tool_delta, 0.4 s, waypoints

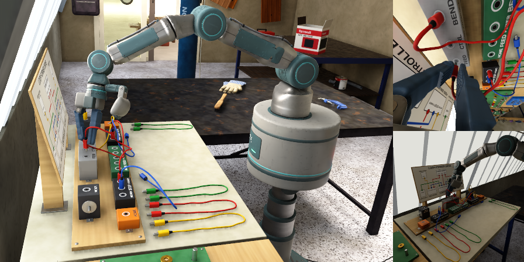R -303 525 1130, -7 90 -43, 96 -5 -26, 11. Base. Camera 655, 3 38 92, 100 -7 0

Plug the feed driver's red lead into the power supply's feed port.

R500501504499500500489 B500500500
